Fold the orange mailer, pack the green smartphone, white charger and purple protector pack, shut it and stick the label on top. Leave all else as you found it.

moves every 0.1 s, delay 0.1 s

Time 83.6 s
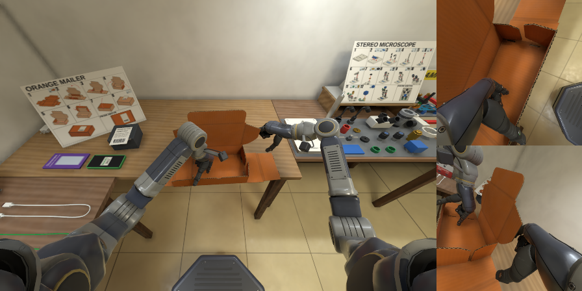C548 R542620363458590513429458556052t515501624i516593626m506544575r490541566l479539560e585616274 L481640334477590463458457420067t515513623i514407627m506456568r490458561l478460555e428617288 E500548

R521503508i499499500
R536503504
R543504496501500499500
R531505480505496495500e511502484
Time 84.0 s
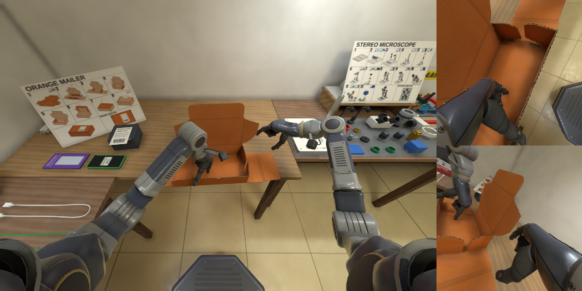C548 R554622365458590514429458556052t515501624i515592626m506544575r490541566l479539560e588614275 L481640334477590463458456420067t515514622i514407627m506456568r490458561l478460555e428617288 E500548

R516506466508492490500
R508506460509491488500
R507506460509491488500
R508506460509491489500
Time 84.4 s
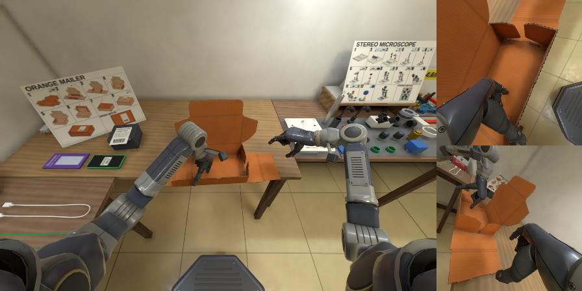C548 R562624351469593521418463543052t515501624i515592626m506544575r490541566l479539560e589619263 L481640334477590463458456420068t515514622i514406627m506456568r490458561l478460555e428617289 E500548

R507505464508492490500
R503503478505495494500
hold
R499501500499499499500
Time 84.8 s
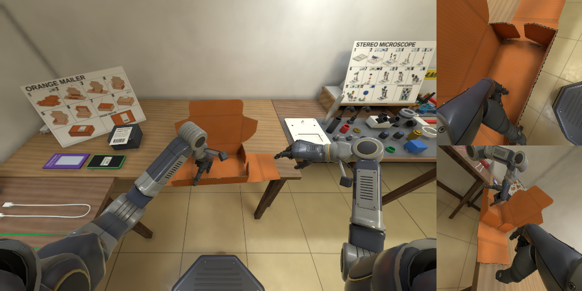C548 R565626339478593528411469532052t515501624i515592626m506544575r490541566l479539560e586623256 L481640334477590463458456420068t515514622i514406627m506456568r490458561l478460555e428617289 E500548

hold
R498500503499501499500
R496503513498505494500
R495506524496508488500
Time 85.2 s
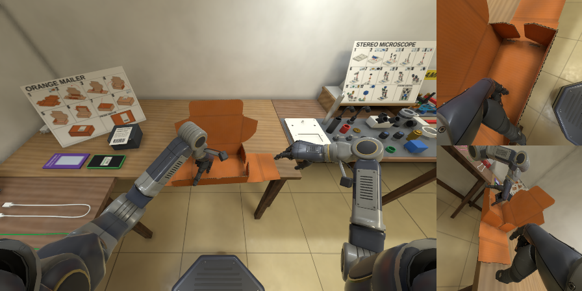C548 R565627341480594527410471534052t515501624i515592626m506544575r490541566l479539560e587622258 L481640334477590462458456420068t515514622i514407627m506456568r490458561l478460555e428617289 E500548

R494508529495509486500e510486521
R494508530495510486500
R494508530495510486500
R494508530495510486500
